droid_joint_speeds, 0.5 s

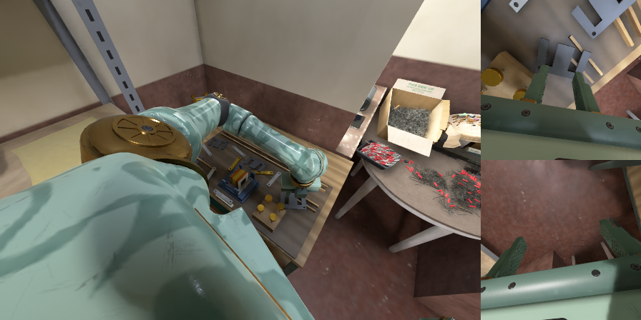R joints 66 47 -77 122 108 -114 110, 371 -188 976, 0 -1 -100, 0 100 -1, 110. L joints 66 52 -88 117 82 -96 -27, 412 238 914, 19 9 -98, 80 -59 11, 37. Torso joints 401. Base. Head 60 48. Camera 86 68 1437, 34 58 -74, 86 -51 0

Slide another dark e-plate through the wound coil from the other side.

[0.00, 0.00, 0.00, 0.00, 0.00, 0.00, 0.00, 0.00, -0.10, -0.07, -0.02, -0.13, -0.16, 0.12, -0.11, 0.66, 0.000, 0.000, 0.000, 0.000, 0.00, 0.00]
